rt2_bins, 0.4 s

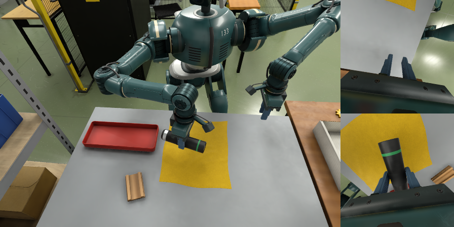R 486 -180 94, 2 -2 -100, 86 -52 3, 42. L 414 151 88, 1 0 -100, -96 28 -1, 26. Base. Camera 884 -254 694, -66 5 -75, 14 99 -5

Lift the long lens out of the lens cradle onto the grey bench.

0 109 165 118 128 128 178 176 128 128 128 128 128 128 196 128 128 128
